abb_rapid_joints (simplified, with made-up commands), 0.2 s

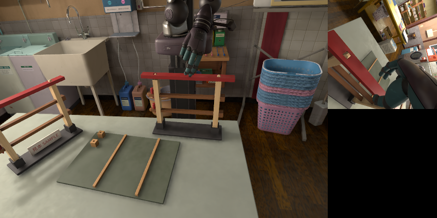R joints -58 16 -28 128 -65 30 78, 426 100 300, -1 -39 -92, 100 5 -3, 46, tips 15 16 124, 23 78 126, 6 77 125, -10 40 67, -21 39 59. Torso joints 824. Base. Camera 1118 176 590, -81 -22 -55, -21 97 -8
MoveAbsJ [-58.0,16.3,-28.0,128.0,-65.0,29.5,77.7], v10, fine, tool0;
g_MoveTo 46.1;
Set_thumb [14.9,16.3,124.5];
Set_index [23.3,77.7,125.6];
Set_middle [6.4,77.1,125.2];
Set_ring [-9.7,40.1,66.6];
Set_little [-20.8,39.3,59.4];
Set_torso [824.0];
Set_base [0.0,0.0,0.0];

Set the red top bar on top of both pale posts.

MoveAbsJ [-57.8,15.5,-27.6,127.7,-63.8,30.4,76.1], v30, fine, tool0;
Set_thumb [15.5,15.8,124.6];
Set_index [22.6,78.2,125.2];
Set_middle [6.5,77.0,125.2];
Set_ring [-9.8,40.1,66.6];
Set_little [-20.5,39.3,59.5];
Set_base [0.0,0.1,0.0];
